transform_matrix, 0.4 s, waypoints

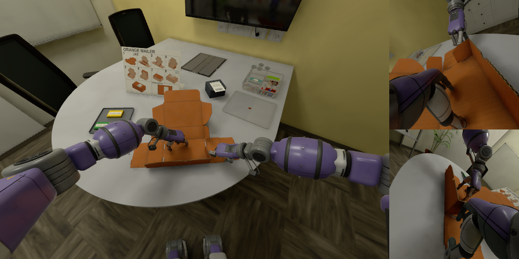R 401 -160 774, 18 3 -98, 42 90 10, 27, tips 17 18 106, 16 76 107, 6 43 74, -10 40 66. L 490 40 767, 1 0 -100, -20 98 0, 47, tips 15 -5 124, 14 -90 125, 6 -44 73, -10 -40 65. Base. Head -6 52. Camera 136 -8 1361, 61 -6 -79, -11 -99 0
right matrix: -0.889 0.420 0.183 0.401 0.431 0.902 0.026 -0.160 -0.154 0.102 -0.983 0.774; gripper: 0.027; thumb: 0.017 0.018 0.106; index: 0.016 0.076 0.107; middle: 0.006 0.043 0.074; ring: -0.010 0.040 0.066
left matrix: -0.979 -0.203 0.008 0.490 -0.203 0.979 0.002 0.040 -0.008 0.001 -1.000 0.767; gripper: 0.047; thumb: 0.015 -0.005 0.124; index: 0.014 -0.090 0.125; middle: 0.006 -0.044 0.073; ring: -0.010 -0.040 0.065
base: 0.000 0.000 0.000
head: -0.105 0.908

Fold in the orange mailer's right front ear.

right matrix: -0.956 0.169 0.241 0.398 0.179 0.984 0.022 -0.128 -0.234 0.064 -0.970 0.771; gripper: 0.028; thumb: 0.016 0.017 0.106; index: 0.015 0.078 0.107
left matrix: -0.980 -0.199 -0.003 0.487 -0.199 0.980 0.026 0.044 -0.002 0.026 -1.000 0.755; gripper: 0.049; thumb: 0.015 -0.003 0.124; index: 0.015 -0.090 0.126; middle: 0.006 -0.044 0.072; ring: -0.010 -0.040 0.064
head: -0.105 0.906
